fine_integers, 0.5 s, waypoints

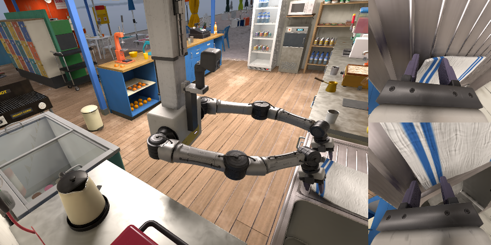R 738 7 928, 37 -7 -93, 91 -18 37, 45. L 779 271 925, 37 -4 -93, 93 -8 37, 45. Base. Camera 574 -806 1712, -46 71 -53, 86 51 -7
73755,672,92818,21867,17926,3481,4534,77862,27090,92546,20955,19161,3620,4504,0,0,0

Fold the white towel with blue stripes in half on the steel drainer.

74820,835,93418,17739,20118,6192,4532,78714,26431,93146,21837,14161,4375,4502,-32,9,0
